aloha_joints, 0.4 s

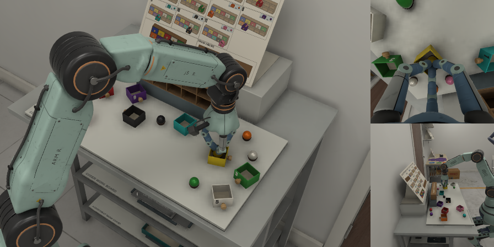R joints 22 10 95 6 62 -69, 455 -169 852, 1 -1 -100, 71 70 0, 3, tips 0 -10 146, 8 5 146, -8 4 145. Torso joints 60. Base. Camera -250 -589 1732, 57 43 -70, 63 -78 3
[0.385, 0.176, 1.658, 0.098, 1.079, -1.201, 0.02, 0.000, -0.010, 0.146, 0.008, 0.005, 0.146, -0.008, 0.004, 0.145, 0.060, 0.000, 0.000, 0.000]

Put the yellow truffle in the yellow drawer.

[0.398, 0.176, 1.665, 0.101, 1.074, -1.216, 0.03, 0.000, -0.010, 0.147, 0.009, 0.005, 0.146, -0.009, 0.005, 0.147, 0.060, 0.000, 0.000, 0.000]
